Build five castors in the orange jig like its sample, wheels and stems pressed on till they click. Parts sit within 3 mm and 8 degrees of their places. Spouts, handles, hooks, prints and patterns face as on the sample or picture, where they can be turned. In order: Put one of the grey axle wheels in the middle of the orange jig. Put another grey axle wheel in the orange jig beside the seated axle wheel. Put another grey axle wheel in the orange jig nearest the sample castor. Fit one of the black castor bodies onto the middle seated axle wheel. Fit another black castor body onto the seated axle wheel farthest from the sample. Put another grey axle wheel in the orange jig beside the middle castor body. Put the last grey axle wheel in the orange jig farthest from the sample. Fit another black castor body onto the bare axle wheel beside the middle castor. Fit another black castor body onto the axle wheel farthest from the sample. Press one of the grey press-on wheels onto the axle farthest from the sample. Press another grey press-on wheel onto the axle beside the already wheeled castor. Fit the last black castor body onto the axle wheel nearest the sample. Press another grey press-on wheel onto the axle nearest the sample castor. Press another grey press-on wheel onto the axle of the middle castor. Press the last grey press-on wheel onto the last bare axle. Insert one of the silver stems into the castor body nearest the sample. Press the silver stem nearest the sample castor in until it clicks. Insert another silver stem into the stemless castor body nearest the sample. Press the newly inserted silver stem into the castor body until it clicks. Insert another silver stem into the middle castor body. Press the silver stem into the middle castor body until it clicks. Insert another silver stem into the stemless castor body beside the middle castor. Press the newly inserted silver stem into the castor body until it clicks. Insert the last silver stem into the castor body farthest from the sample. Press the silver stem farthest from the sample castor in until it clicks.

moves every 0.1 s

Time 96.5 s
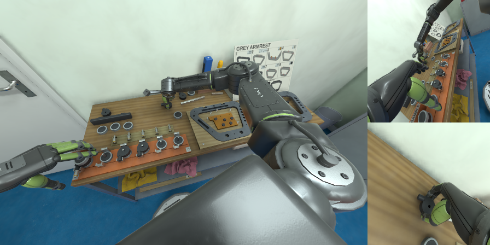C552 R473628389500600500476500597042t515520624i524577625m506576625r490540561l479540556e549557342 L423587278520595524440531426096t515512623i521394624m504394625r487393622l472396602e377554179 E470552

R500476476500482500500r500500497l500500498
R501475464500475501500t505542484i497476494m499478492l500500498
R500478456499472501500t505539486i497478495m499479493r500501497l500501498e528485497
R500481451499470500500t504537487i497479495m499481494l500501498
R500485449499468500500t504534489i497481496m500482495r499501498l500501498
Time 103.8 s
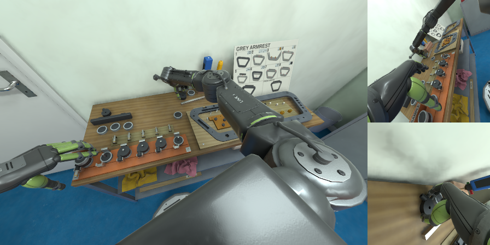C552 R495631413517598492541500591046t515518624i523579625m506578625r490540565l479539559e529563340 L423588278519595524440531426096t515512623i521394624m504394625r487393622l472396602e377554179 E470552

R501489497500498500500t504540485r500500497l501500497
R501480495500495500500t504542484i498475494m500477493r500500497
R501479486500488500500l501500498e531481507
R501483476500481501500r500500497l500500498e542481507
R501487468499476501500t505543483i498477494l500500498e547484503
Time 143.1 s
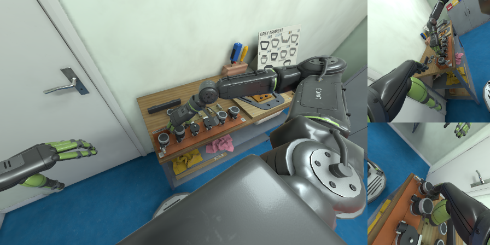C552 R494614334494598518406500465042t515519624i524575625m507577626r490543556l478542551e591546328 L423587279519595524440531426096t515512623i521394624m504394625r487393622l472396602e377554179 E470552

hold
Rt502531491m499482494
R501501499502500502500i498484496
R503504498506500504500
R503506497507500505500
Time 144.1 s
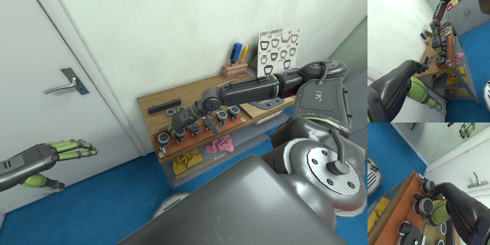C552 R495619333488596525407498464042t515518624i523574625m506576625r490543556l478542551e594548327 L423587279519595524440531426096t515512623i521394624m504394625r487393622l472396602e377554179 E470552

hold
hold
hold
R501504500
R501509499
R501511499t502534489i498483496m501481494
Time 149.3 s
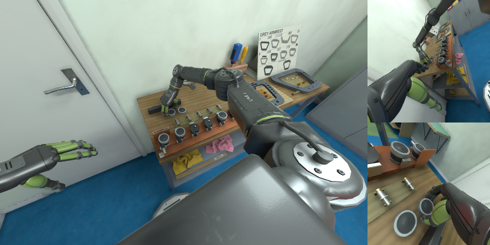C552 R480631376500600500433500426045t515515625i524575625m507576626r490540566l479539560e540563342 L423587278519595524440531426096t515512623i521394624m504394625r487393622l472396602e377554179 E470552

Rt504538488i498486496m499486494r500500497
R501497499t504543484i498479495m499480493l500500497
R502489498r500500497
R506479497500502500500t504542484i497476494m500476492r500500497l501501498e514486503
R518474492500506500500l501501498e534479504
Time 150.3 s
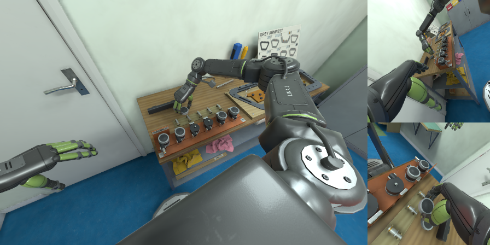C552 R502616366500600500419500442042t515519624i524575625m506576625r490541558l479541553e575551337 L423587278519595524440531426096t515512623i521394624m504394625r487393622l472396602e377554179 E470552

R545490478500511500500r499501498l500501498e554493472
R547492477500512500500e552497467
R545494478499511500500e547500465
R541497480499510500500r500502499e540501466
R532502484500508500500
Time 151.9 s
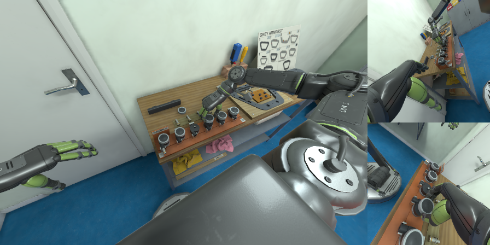C552 R531615352500600500407500464042t515519624i524575625m506576625r490543556l478542551e606550315 L423587279519595524440531426096t515512623i521394624m504394625r487393622l472396602e377554179 E470552

hold
hold
R502502499
R503504498
R503504498
R501504499t503543483
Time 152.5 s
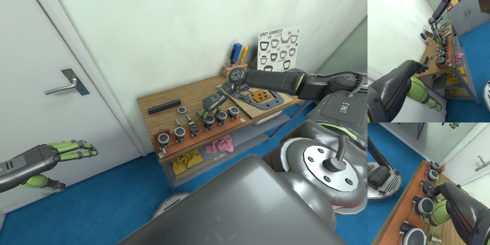C552 R532617352500600500407500464042t515519624i524575625m506576625r490543556l478542551e606550314 L423587279519595524440531426096t515512623i521394624m504394625r487393622l472396602e377554179 E470552

R500505499
R500506499
R500504500
hold
hold
hold
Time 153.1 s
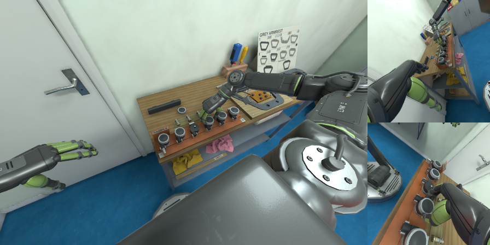C552 R532619352500600500407500464042t514519624i524575625m507576625r490543556l478542551e606551315 L423587279519595524440531426096t515512623i521394624m504394625r487393622l472396602e377554179 E470552

R500504499
R500509499
R501511499
R501513499
R501512500499500500500t505544483m499478493
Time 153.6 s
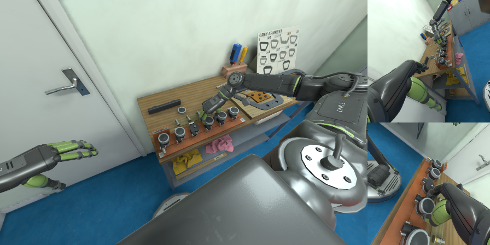C552 R532621353500600501406500465041t514519624i524574625m507575624r490543556l478542551e606551316 L423587279519595524440531427096t515512623i521394624m504394625r487393622l472396602e377554180 E470552

hold
hold
R501504500
R501499500t504534489i498484496m500484495
R501498500t501512498i499494499m500494499
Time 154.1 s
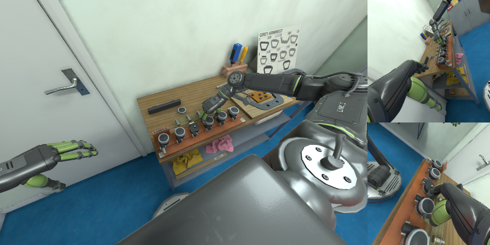C552 R532620352500600500407500465042t514519624i524575625m506576625r490543556l478542551e606551315 L423587279519595524440531426096t515512623i521394624m504394625r487393622l472396602e377554179 E470552

Rt500499500i500501500m500501500
R500500499t500497500i500503500m500502500
R500500499t500496500i500504500m500504500
Rt501494500i499505500m500505500r500498504l500500503
Rt501496500m500505500l500499503
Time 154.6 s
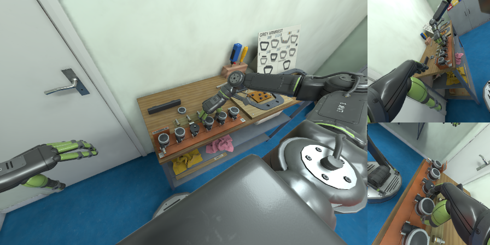C552 R532620352500600500407500465052t514514624i524579625m506581625r490543556l478542552e606551315 L423587279519595524440531426096t515512623i521394624m504394625r487393622l472396602e377554179 E470552

Rt501499500i500501500m500500501r500498507l501498506
R500497499t501501500i500499500m500497500r500500504l500499503
R499488500t501502500m500497500r500500504l500500503
R495479503501501500500r500500502l500500502
R483479513501502500500t500501500r500500502
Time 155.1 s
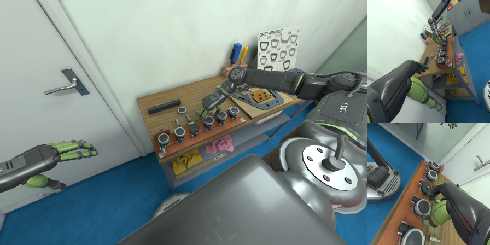C552 R531615354500600500406500466052t515513624i524580625m506580625r490541564l478540558e606551315 L423587279519595524440531426096t515512623i521394624m504394625r487393622l472396602e377554179 E470552

R471484523500504500500t500497500i500503500m500503500r500500502e478494524 Le499500500
R462492530500505500500t500497500l500500501
R459500532500505499500r500499501
R459508532500504500500
R461512531500504500500l501499501
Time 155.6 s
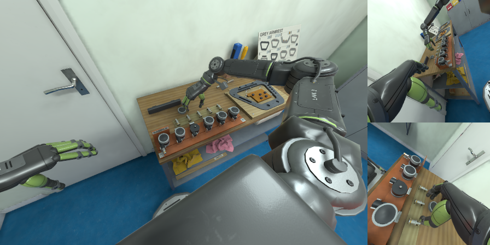C552 R510614370500600499404500473057t515511624i524583625m506583625r490540566l478540559e589549330 L423587279519595524440531426096t515512623i521394624m504394625r487393622l472396602e377554179 E470552

R464516529501505500500
R467519525501505500500e460507520
R475519519501504500500
R484516512
R493510505501501501500
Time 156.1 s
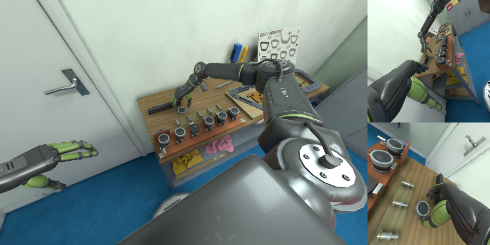C552 R496624380501600499402500479058t515511624i524583625m506583625r490540566l479539560e571553338 L423588278519595524440531426096t515512623i521394624m504394625r487393622l472396602e377554179 E470552

hold
hold
R501499499
R501501500
R500510500
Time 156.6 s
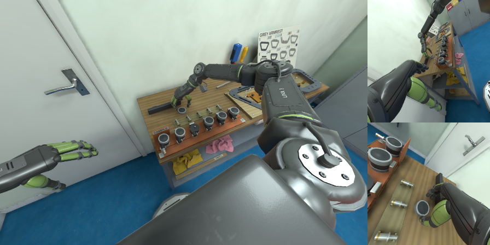C552 R496624381500600500402500480058t515511624i524583625m506583625r490540566l479539560e571554339 L423588278519595524440531426096t515512623i521394624m504394625r487393622l472396602e377554179 E470552

R500518499
R500516499
R501509500
R501503499
hold
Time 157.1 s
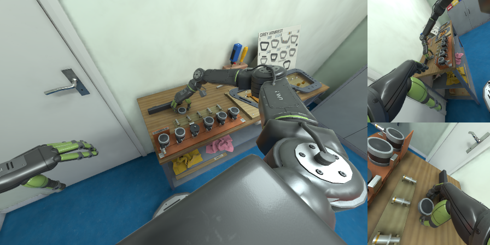C552 R496631381500600500402500480058t515511624i524583625m506583625r490540566l479539560e569558339 L423588278519595524440531426096t515512623i521394624m504394625r487393622l472396602e377554179 E470552

hold
Rt500507500i500494500m500494500
Rt500513500i500487500m500488500
Rm500488500
Rt500503500i500499500m500499500
Rt502521496i499494499m500493497r500500498l500501498
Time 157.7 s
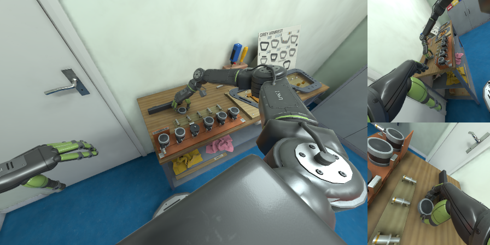C552 R496631381500600500402500480045t515515625i524575625m506576626r490540566l479539560e569558339 L423588278519595524440531426096t515512623i521394624m504394625r487393622l472396602e377554179 E470552

Rt504538488i498486496m499485494r500500497l500500497
R500498499t504543484i498480495m499480492l501500497
R500490499i498479495r500500497l501500497
R502480496t504543483i497475494m500476492r500500497
R507474485l500500498e518481495
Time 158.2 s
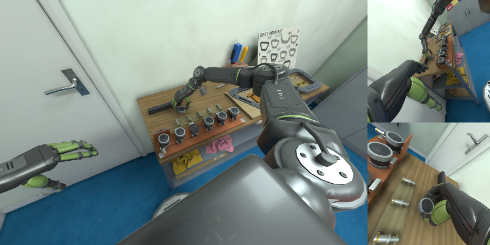C552 R496627380500600500402500480042t515520624i524576625m505576625r490540562l479539555e571556338 L423588278519595524440531426096t515512623i521394624m504394625r487393622l472396602e377554179 E470552

R512473473500501500500r500500497l500500498e529479490
R516475464
R519479459i498477494r500501497l500501498
R519483456
R519487456
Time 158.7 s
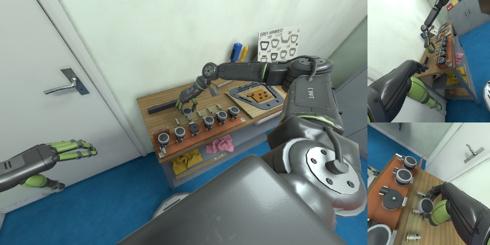C552 R505615362500600501402500481041t515519624i524575625m505576625r490541558l479540553e589548330 L423587278519595524440531426096t515512623i521394624m504394625r487393622l472396602e377554179 E470552

R519491457499501499500r499501499l500501499
R518495460
R513501469
R508505480t503542483m500478492r500501499l500501499
R504505489
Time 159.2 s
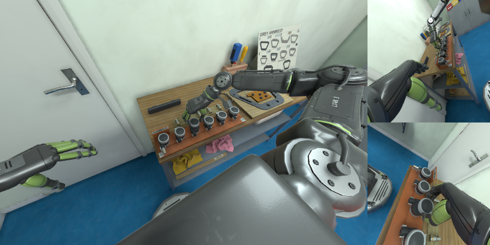C552 R513614344501600500402501482041t515519624i525575625m505576625r490542557l478541552e601549320 L423587279519595524440531426096t515512623i521394624m504394625r487393622l472396602e377554180 E470552

hold
R500499500
Rt505543483m500477492r500501499
hold
hold
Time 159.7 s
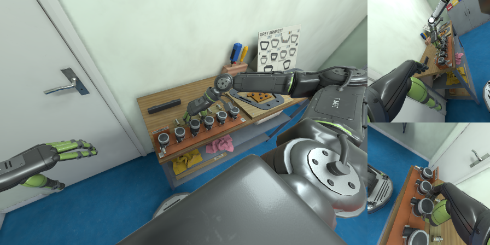C552 R513614343501600500402501481041t514519624i525575625m506576625r490543556l478542551e602549319 L423587279519595524440531426096t515512623i521394624m504394625r487393622l472396602e377554179 E470552

R501501499
R501504499
R501505499
R501504499e500498501
R501505499t505542484m500478492e500498501
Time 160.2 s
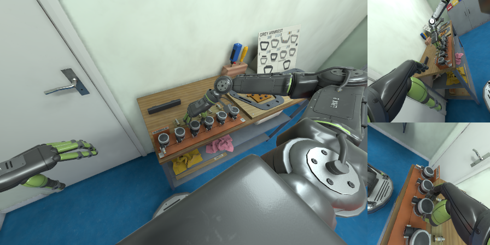C552 R513617343501600500402501481042t514519624i525575625m506576625r490543556l478542551e602550319 L423587279519595524440531426096t515512623i521394624m504394625r487393622l472396602e377554179 E470552

R500506499e500500501
R500504499e500501501
Re501500500
hold
hold
R500505499t506541485i496478494
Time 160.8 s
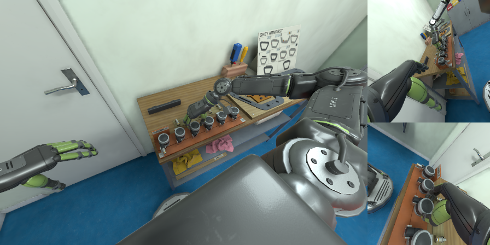C552 R513619343501600500402501481042t514519624i525575625m507576625r490543556l478542551e601550320 L423587279519595524440531426096t515512623i521394624m504394625r487393622l472396602e377554179 E470552

R500510500
R501511499
R501513499500500500500t506544483i497478494m499479493
Rt505545482
R501511500
